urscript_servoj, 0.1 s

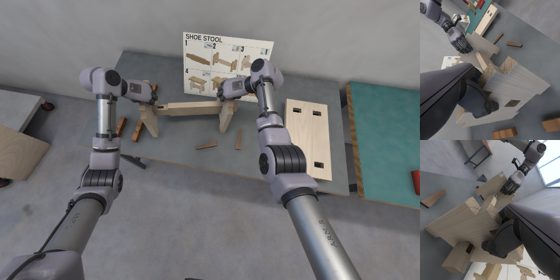R joints 56 -10 37 42 -80 -104, 675 -15 176, 31 22 -93, -24 96 15, 18, tips 15 29 124, 22 62 126, 5 62 125, -12 63 122, -31 62 109. L joints 33 18 84 47 -95 -83, 604 324 197, 32 13 -94, -14 99 9, 18, tips 16 -27 125, 22 -61 125, 5 -60 125, -12 -59 122, -30 -58 109. Torso joints 524. Base. Camera 215 7 831, 36 4 -93, 11 -99 0
servoj([0.9808, -0.1806, 0.6481, 0.7312, -1.4004, -1.8135]) # right
rq_move(207) # right
set_thumb([0.015, 0.029, 0.124]) # right
set_index([0.022, 0.062, 0.126]) # right
set_middle([0.005, 0.062, 0.125]) # right
set_ring([-0.012, 0.063, 0.122]) # right
set_little([-0.031, 0.062, 0.109]) # right
servoj([0.5731, 0.3121, 1.4679, 0.8180, -1.6551, -1.4412]) # left
rq_move(207) # left
set_thumb([0.016, -0.027, 0.125]) # left
set_index([0.022, -0.061, 0.125]) # left
set_middle([0.005, -0.060, 0.125]) # left
set_ring([-0.012, -0.059, 0.122]) # left
set_little([-0.030, -0.058, 0.109]) # left
set_torso([0.524])
set_base([0.000, 0.000, 0.0000])

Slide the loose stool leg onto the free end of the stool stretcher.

servoj([0.9814, -0.1771, 0.6415, 0.7349, -1.3978, -1.8146]) # right
rq_move(246) # right
set_thumb([0.019, 0.058, 0.113]) # right
set_index([0.021, 0.044, 0.119]) # right
set_middle([0.005, 0.053, 0.121]) # right
set_ring([-0.013, 0.059, 0.121]) # right
set_little([-0.028, 0.059, 0.108]) # right
servoj([0.5739, 0.3096, 1.4708, 0.8158, -1.6572, -1.4389]) # left
rq_move(247) # left
set_thumb([0.017, -0.062, 0.111]) # left
set_index([0.021, -0.043, 0.118]) # left
set_middle([0.005, -0.051, 0.121]) # left
set_ring([-0.011, -0.053, 0.120]) # left
set_little([-0.031, -0.057, 0.109]) # left
set_base([0.000, 0.000, -0.0001])
